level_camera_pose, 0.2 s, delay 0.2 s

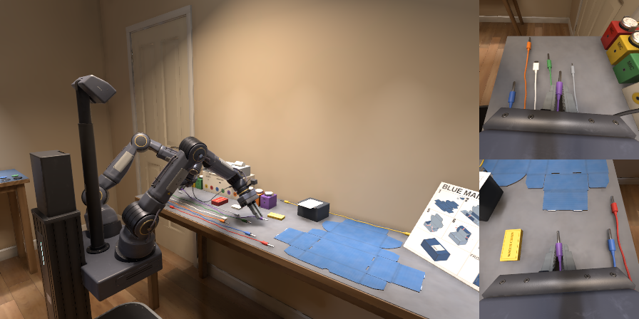R 97 516 1211, 54 76 -35, -54 0 -84, 12. L -349 493 1578, -48 70 53, 75 0 67, 12. Base. Camera 560, 0 20 98, 100 -1 0
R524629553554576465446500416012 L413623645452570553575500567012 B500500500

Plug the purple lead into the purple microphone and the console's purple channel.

R523624558561576479467501406000 L414602639466569564588501547000
